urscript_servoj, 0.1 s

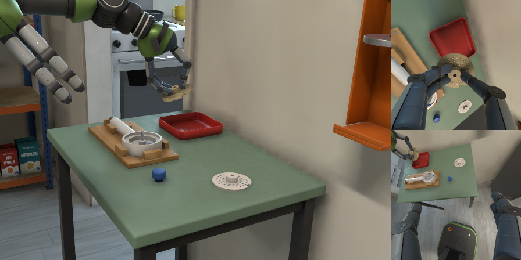R joints -9 -25 128 54 -76 68, 405 -54 1105, 57 29 -77, 31 -94 -13, 126, tips 0 -75 146, 12 74 147, -12 74 147. L joints 13 10 77 37 -31 129, 662 310 984, 39 4 -92, 90 -24 37, 16, tips 0 17 145, 12 -15 146, -12 -16 146. Torso joints 843. Base. Camera 440 -747 1256, 24 91 -33, 97 -24 3
servoj([-0.1583, -0.4320, 2.2257, 0.9354, -1.3200, 1.1785]) # right
rq_move(0) # right
set_thumb([0.000, -0.075, 0.146]) # right
set_index([0.012, 0.074, 0.147]) # right
set_middle([-0.012, 0.074, 0.147]) # right
servoj([0.2211, 0.1740, 1.3373, 0.6389, -0.5475, 2.2552]) # left
rq_move(224) # left
set_thumb([0.000, 0.017, 0.145]) # left
set_index([0.012, -0.015, 0.146]) # left
set_middle([-0.012, -0.016, 0.146]) # left
set_torso([0.843])
set_base([0.000, 0.000, 0.0000])

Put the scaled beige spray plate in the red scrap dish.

servoj([-0.1588, -0.4333, 2.2268, 0.9351, -1.3193, 1.1783]) # right
servoj([0.2597, 0.4168, 1.1450, 0.4313, -0.7860, 2.4933]) # left
rq_move(254) # left
set_thumb([0.000, 0.011, 0.143]) # left
set_index([0.012, -0.010, 0.145]) # left
set_middle([-0.012, -0.010, 0.145]) # left
